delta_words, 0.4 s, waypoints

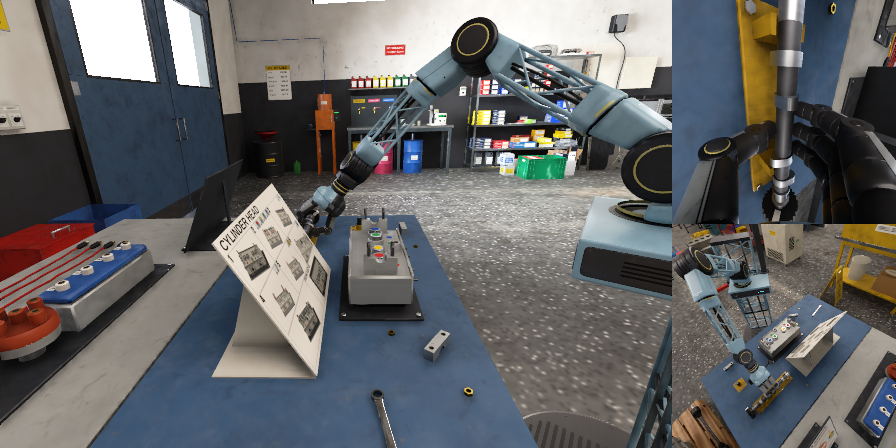R -115 413 1126, -63 78 3, -77 -63 4, 18, tips 0 -21 175, 30 21 177, 0 20 178, -30 20 178. Base. Camera 465, -1 33 94, 100 3 0

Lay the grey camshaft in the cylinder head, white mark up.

R left 1 up 1 tipright 9 close 15t500520491i500489496m500488496r500487496 B500500500
